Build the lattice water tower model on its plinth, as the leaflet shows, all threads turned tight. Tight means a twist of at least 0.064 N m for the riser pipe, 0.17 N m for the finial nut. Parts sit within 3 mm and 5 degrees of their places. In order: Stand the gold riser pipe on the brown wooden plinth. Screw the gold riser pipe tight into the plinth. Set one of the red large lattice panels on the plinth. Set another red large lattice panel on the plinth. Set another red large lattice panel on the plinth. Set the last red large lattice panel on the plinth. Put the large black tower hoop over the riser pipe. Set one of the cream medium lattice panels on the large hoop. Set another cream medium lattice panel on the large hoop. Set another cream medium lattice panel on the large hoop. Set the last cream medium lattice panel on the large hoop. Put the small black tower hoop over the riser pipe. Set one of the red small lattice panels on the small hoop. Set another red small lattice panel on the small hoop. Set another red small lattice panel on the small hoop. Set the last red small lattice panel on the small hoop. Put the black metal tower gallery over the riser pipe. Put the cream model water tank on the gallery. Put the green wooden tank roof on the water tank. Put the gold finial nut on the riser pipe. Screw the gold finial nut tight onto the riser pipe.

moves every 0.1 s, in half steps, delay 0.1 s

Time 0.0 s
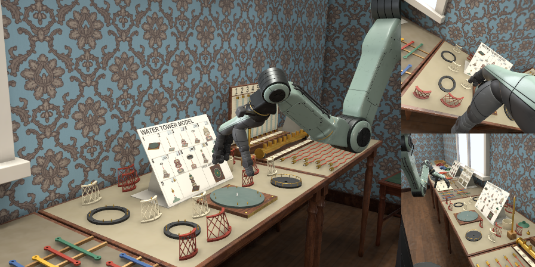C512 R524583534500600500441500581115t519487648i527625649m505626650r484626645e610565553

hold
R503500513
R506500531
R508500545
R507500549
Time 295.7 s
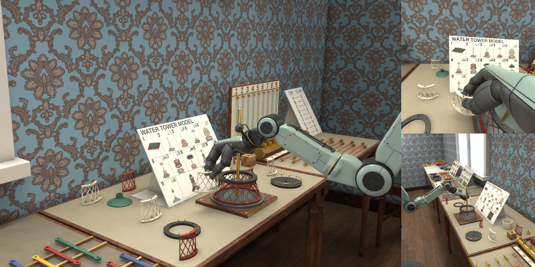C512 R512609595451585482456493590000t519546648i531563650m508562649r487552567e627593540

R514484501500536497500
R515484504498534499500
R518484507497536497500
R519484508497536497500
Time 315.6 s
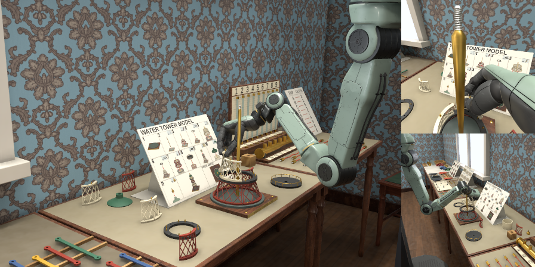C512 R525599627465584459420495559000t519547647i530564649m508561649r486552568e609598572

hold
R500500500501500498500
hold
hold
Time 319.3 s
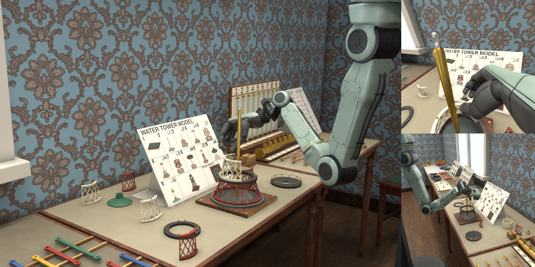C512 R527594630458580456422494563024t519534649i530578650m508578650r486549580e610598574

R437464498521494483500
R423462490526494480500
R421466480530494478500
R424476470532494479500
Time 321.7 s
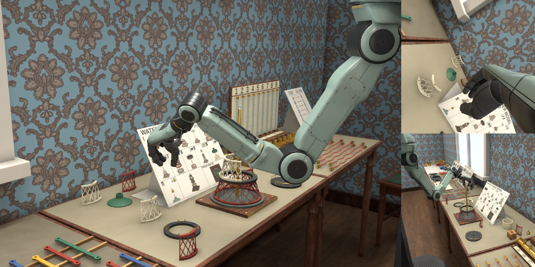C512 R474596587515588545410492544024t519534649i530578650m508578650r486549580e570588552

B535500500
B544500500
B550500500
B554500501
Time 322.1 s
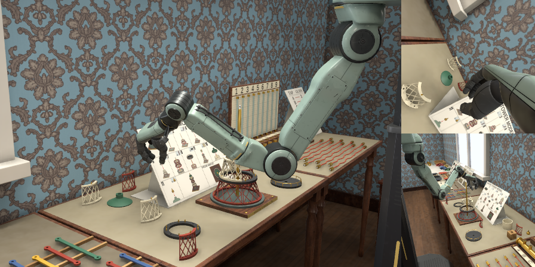C512 R462596596515588545410492544024t519534649i530578650m508578650r486549580e558588561

B557500501
B557500500
B554500500
B550500500
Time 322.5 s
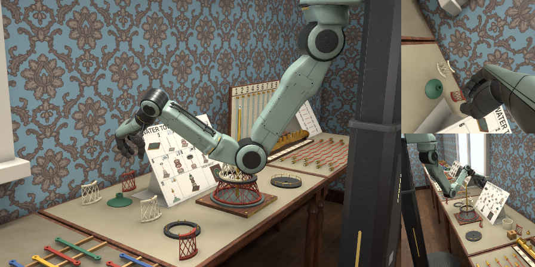C512 R442596611515588545410493544024t519534649i530578650m508578650r486549580e538588576

B545500500
B537500500
B527500500
B517500500
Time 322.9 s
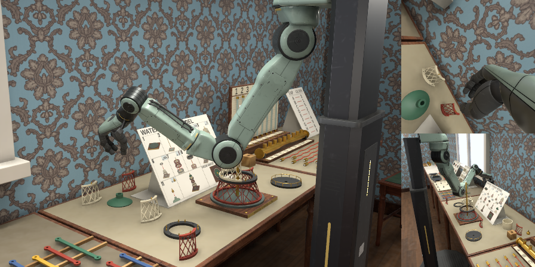C512 R426597623515588545410493544024t519534649i530578650m508578650r486549580e522588588

B507500500
hold
hold
hold
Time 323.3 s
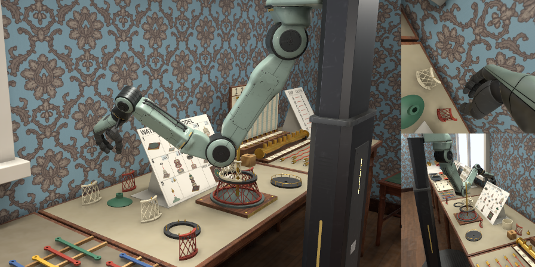C512 R423596626515588545410493544024t519534649i530578650m508578650r486549580e518588591

hold
R488512496504500495500
R477524487509502492500
R466540478514502488500
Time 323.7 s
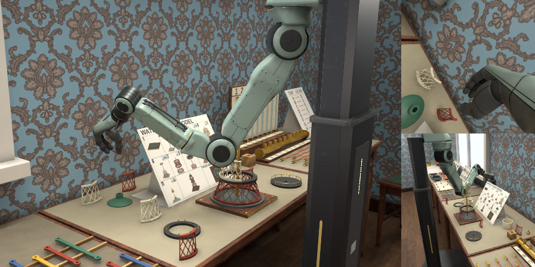C512 R422598626516587546410494544024t519534649i530578650m508578650r486549580e518587591

R457554473520500485500
R456556472521498486500
R459554472520496488500
R461552471520496488500
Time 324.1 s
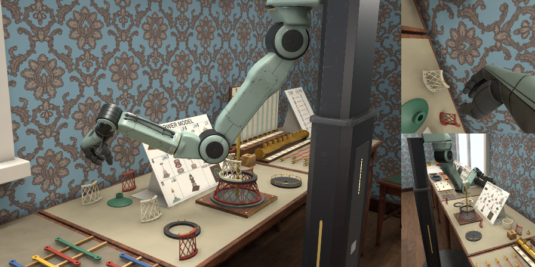C512 R414608621525578557410497544024t519534649i530578650m508578650r486549580e511583586

R464550471518496491500
R467544474515496494500
R475532483511496496500
R486520489507496498500
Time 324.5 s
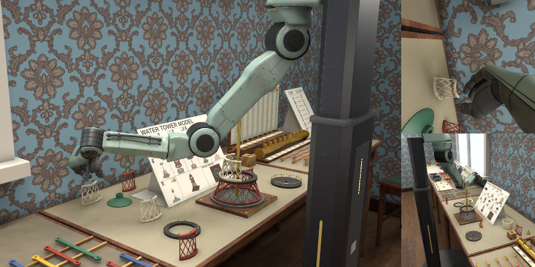C512 R406618615530567568409499542024t519534649i530578650m508578650r486549580e502575580

R494510495
hold
hold
R503516505
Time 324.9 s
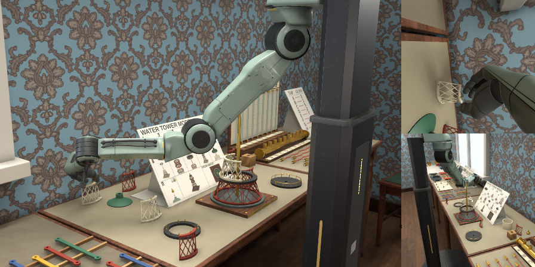C512 R404621614530564571408498540024t519534649i530578650m508578650r486549580e500573579

R505530509
R504536511499498502500
R502530510
R503518505
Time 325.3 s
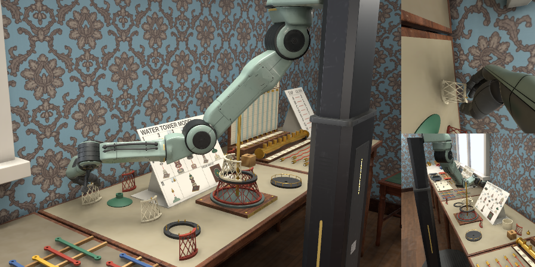C512 R404626616529564571408498540024t519534649i530578650m508578650r486549580e501574580

hold
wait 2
R500500500
Rt501506500i500495500m500496500
Rt501508500i500494500m500494500
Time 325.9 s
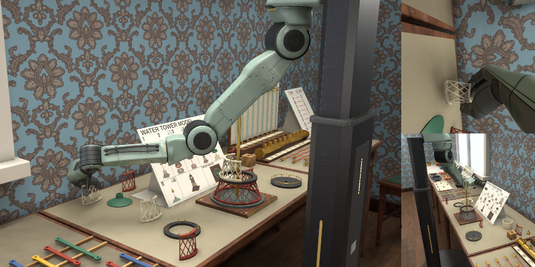C512 R405628616529565571408498539024t519534649i530578650m508578650r486549580e501574580

Ri500493500m500494500
Rt500506499i500493499m500494499
Rt500506499i500493499m500494499
Ri500494500m500494500
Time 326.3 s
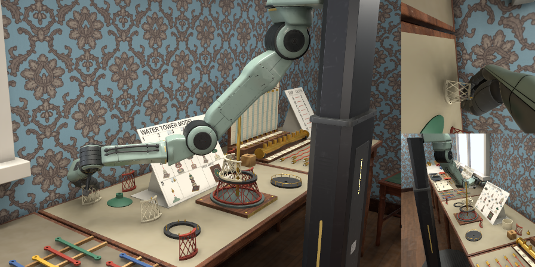C512 R405628616529565571408498539009t520542649i530570650m508571650r486549580e501574580

Ri500496500m500495500
Rt500502499i500500499m500499499
Rt501509497i499498498m499497498r500500498
Rt502516494i499496498m499494496r500500496
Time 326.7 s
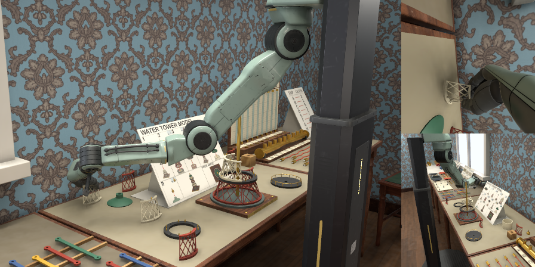C512 R405628616529565571408498539002t520544649i530564650m508567650r486549580e501574580

Rt502517494i499494498m499492496
Rr500500497
R498490499r500500497
R497474495r500500497
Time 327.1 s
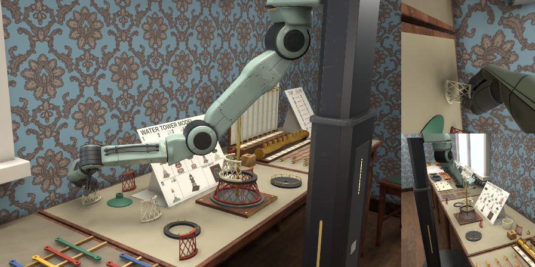C512 R405628616529565571408498539000t520547648i530563649m508567649r486549575e501574580

R496464492r500501497
R498462490r500501497
R498472493
Rr500501497
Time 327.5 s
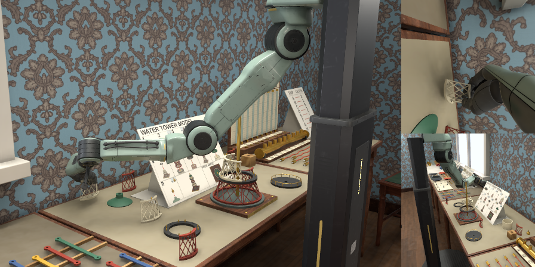C512 R404622615529565570408498539000t520547648i530563649m508566649r486550572e501574580

hold
hold
Rt501515495r500501498
R499490502500498500500
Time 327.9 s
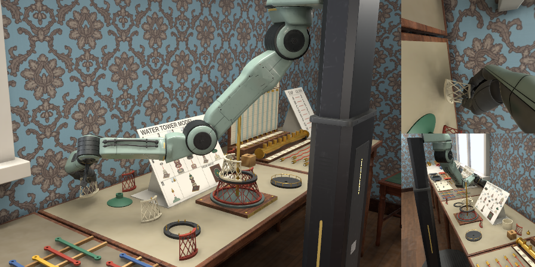C512 R404620614529565571408498539000t520547648i530563649m508566649r486551569e501574580

R492474504500490500500
R484458507500482500500
R477444510500474500500
R474436510500470500500
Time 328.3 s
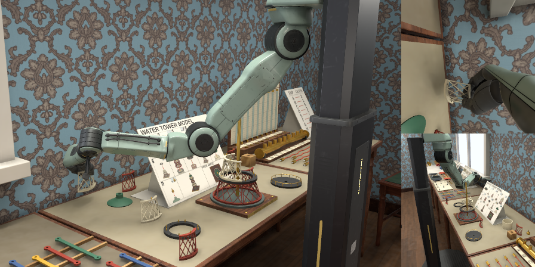C512 R401614615522565573405498530000t520547648i530563649m508566649r486551567e503576581

R473432511500470500500
R477438512499472502500
R481450511499478502500
R487468507500486500500
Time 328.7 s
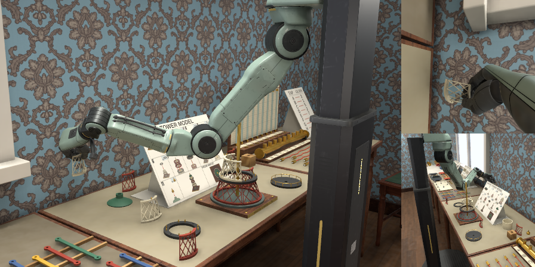C512 R395600618505565576400498508000t520547648i530563649m508566649r486551567e506579584

hold
hold
R500500500
hold
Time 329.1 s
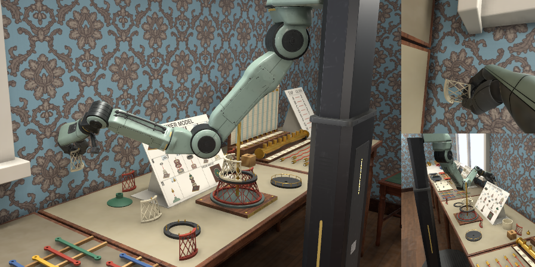C512 R393597619502565576400498504000t520547648i530563649m508566649r486551567e505578585

B498500500
B493500500
B486500500
B479500500
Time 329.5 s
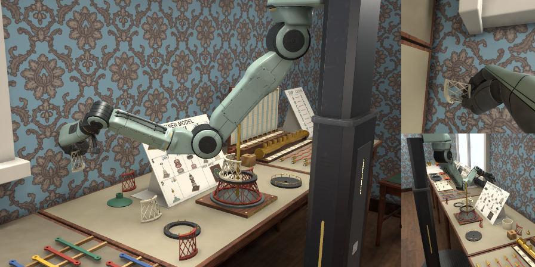C512 R394597618502565576400498504000t520547648i530563649m508566649r486551567e506578584

B472500500
B465500499
B459500499
B454500500
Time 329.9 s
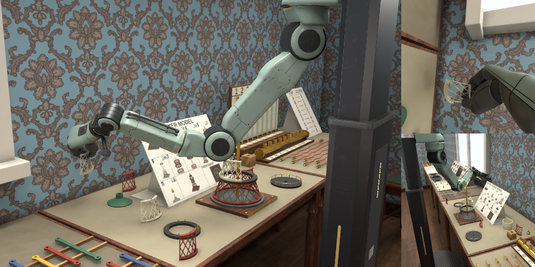C512 R405597610502565576400498504000t520547648i530563649m508566649r486551567e516578577

B449500500
B445500499
B442500499
B440500499
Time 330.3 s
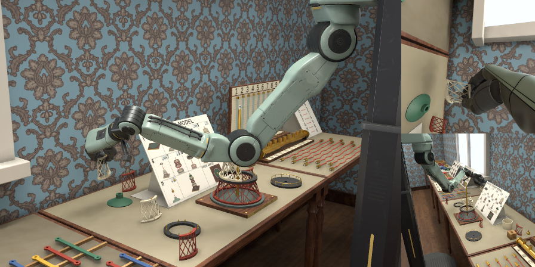C512 R424597596502565576400498504000t520547648i530563649m508566649r486551567e534578564

B438500499
B438500500
B439500500
B440500499
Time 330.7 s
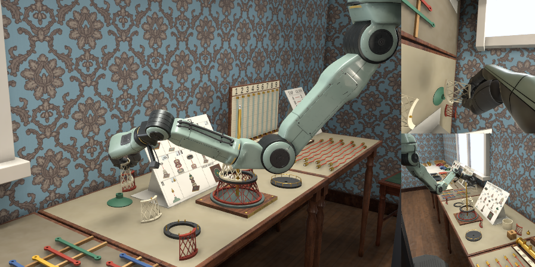C512 R446597579502565576400498504000t520547648i530563649m508566649r486551567e555578547

Rt500515494i499496498 B442500499
B445500500
B449500500
B454500499
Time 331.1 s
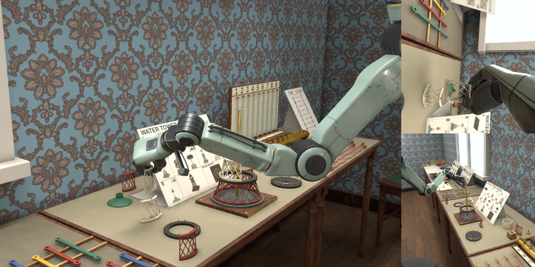C512 R467597564502565576400498504000t519547648i530564649m508566649r486551567e576578532

B460500499
B466500500
B472500500
B479500500
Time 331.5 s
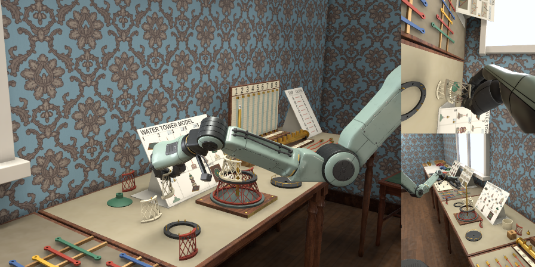C512 R480597554502565576400498505000t519547648i530564649m508566649r486551567e591579521

B486500500
B493500500
hold
hold
